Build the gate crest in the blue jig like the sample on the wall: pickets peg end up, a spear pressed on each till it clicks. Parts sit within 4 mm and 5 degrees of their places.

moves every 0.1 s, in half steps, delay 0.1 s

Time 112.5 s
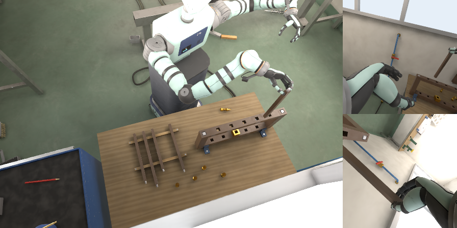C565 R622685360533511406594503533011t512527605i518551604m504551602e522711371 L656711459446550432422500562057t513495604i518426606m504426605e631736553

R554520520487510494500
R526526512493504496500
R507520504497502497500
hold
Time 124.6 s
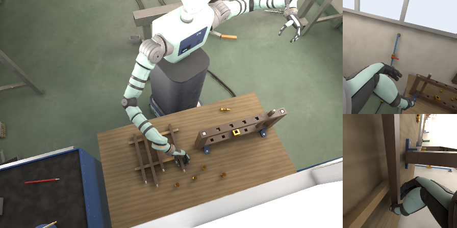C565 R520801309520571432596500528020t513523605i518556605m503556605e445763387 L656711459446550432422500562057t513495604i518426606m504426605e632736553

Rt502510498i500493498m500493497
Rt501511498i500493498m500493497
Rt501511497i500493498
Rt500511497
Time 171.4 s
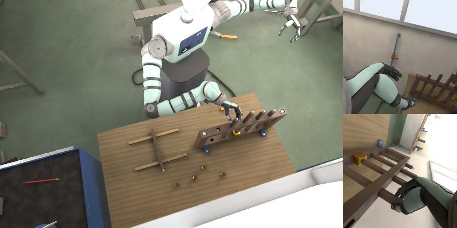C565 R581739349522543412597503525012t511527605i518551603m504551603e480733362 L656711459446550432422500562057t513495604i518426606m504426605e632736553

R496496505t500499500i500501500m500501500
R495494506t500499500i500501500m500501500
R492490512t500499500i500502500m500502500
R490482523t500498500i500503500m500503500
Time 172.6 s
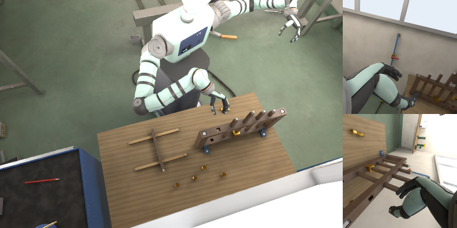C565 R558727354511564424598506519030t512518604i518560606m504560605e469721360 L656711459446550432422500562057t513495604i518426606m504426605e632736553

R412530448520494501500e391510538
R418540448514494499500
R422550449510494498500
R424556450507494498500
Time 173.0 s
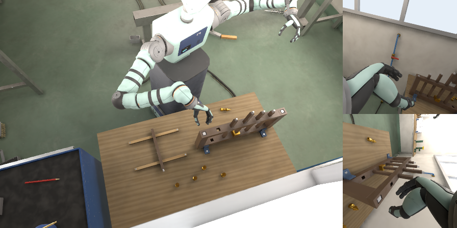C565 R539735343514574434597503524030t512518604i518560606m504560605e444721368 L656711459446550432422500562057t513495604i518426606m504426605e632736553

R427560453506496500500e438518544
R430564456504496498500
R432568457
R430568458498498499500
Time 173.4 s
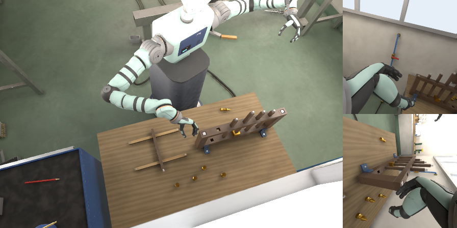C565 R524749333518576438596500528030t512518604i518560606m504560605e429725379 L656711459446550432422500562057t513495604i518426606m504426605e632736553

R429570463
R431572467497500500500
R431572470496500499500
R433572471494500500500
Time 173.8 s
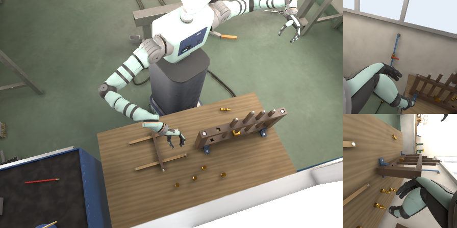C565 R509765324520575437596499529030t512518604i518560606m504560605e423733388 L656711459446550432422500562057t513495604i518426606m504426605e632736553

R434574472494500500500
R436574474494502500500
R443572475494502500500
R454564474494502500500
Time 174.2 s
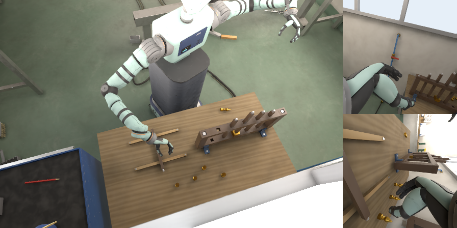C565 R494782318520573434596499529030t512518604i518560606m504560605e421745396 L656711459446550432422500562057t513495604i518426606m504426605e632736553

R471550478
R489534482497500500500
R496516489
R498502499
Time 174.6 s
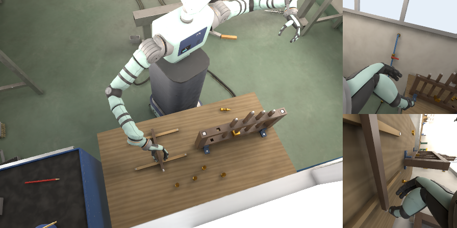C565 R489793313520571433596500529030t512518604i518560606m504560605e424754398 L656711458446550432422500562057t513495604i518426606m504426605e632736553

hold
hold
hold
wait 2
R502496501
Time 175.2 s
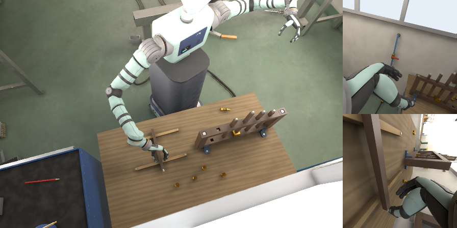C565 R489793313520571432596500528030t512518604i518560606m504560605e425754398 L656711459446550432422500562057t513495604i518426606m504426605e632736553

hold
hold
hold
R501508493
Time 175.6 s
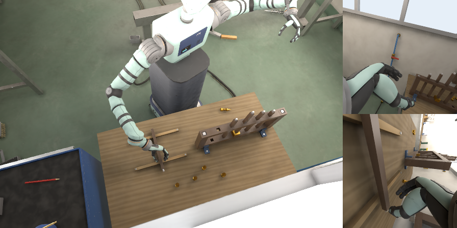C565 R490793313520571432596500528030t512518604i518560606m504560605e425754397 L656711459446550432422500562057t513495604i518426606m504426605e632736553

R505518485
R506526481
R507528477
R505522478
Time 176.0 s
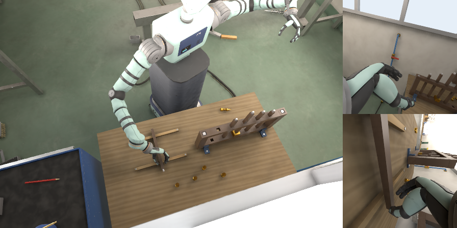C565 R491798310520571433596500529030t512518604i518560606m504560605e428757396 L656711459446550432422500562057t513495604i518426606m504426605e632736553

R503516484
R501508493
hold
hold
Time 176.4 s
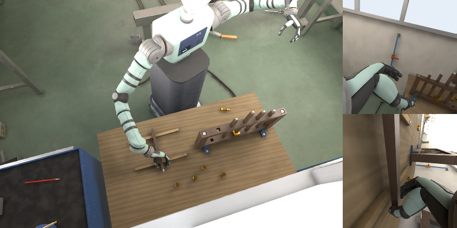C565 R492801306520571432596500529030t512518604i518560606m504560605e433759393 L656711459446550432422500562057t513495604i518426606m504426605e632736553

Rt501506500i500496500m500496501
Rt500507500i501494499m499495499
Rt501507500i501493499m500493498
Rt501508499i501493498m500493497
Rt501508499i500493498m500494497
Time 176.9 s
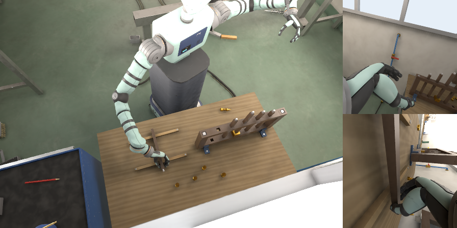C565 R491801306520571432596500528017t513524604i518554605m503554604e433759393 L656711459446550432422500562057t513495604i518426606m504426605e632736553

Rt501508499i499494498m500494498
Rt500509499i499493498m500494498
Rt500510498
Rt500511497
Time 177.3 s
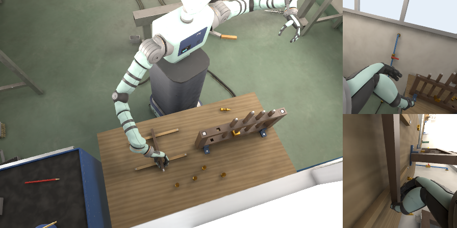C565 R491801306520571432596500528012t513526605i518551604m503550602e433759393 L656711459446550432422500562057t513495604i518426606m504426605e632736553

Rt499512497
Ri500494497
hold
R499494502
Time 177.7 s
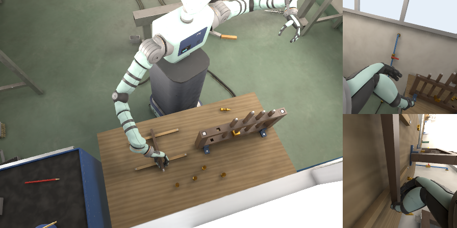C565 R491801306520571432596500528011t513527605i518551604m503550603e433759393 L656711459446550432422500562057t513495604i518426606m504426605e632736553

R500480500
R500460500
R499438502
R498422506
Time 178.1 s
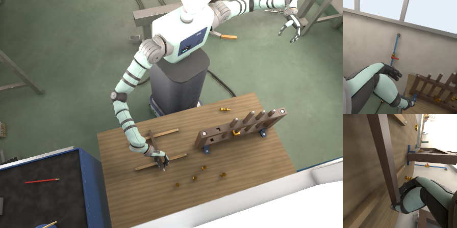C565 R492795306520571432596500528011t512526605i519550603m503550602e431757393 L656711458446550432422500562057t513495604i518426606m504426605e632736553

R497414513
R493412520
R489416528
R488420535
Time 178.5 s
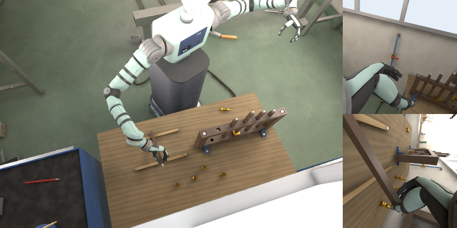C565 R491777309520571432596500528011t512526605i519550603m503550602e424747392 L656711459446550432422500562057t513495604i518426606m504426605e632736553

R486426544
R487428549498500499500
R502426547493502496500
R521424537487502494500
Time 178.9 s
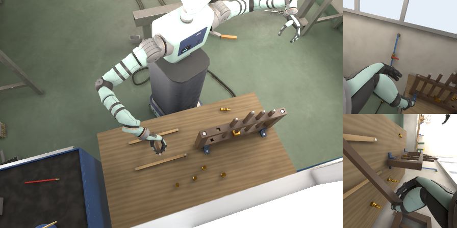C565 R488761319520570431596500528011t511526605i519550603m503550602e416736397 L656711459446550432422500562057t513495604i518426606m504426605e632736553

R548428520478502492500
R570434505469504490500
R579434500466504487500
R579432497468502485500
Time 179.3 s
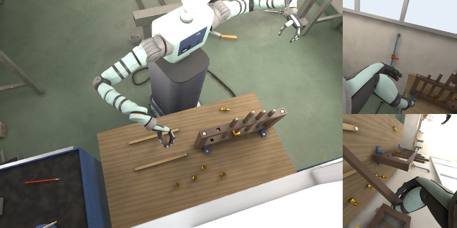C565 R501746322521555419597499525011t511526605i519550603m503550602e415732397 L656711459446550432422500562057t513495604i518426606m504426605e632736553

R574426500471500485500e537518460
R568420503475500486500e541520459
R564418505478500489500e545512454
R563418509478498492500e549504452
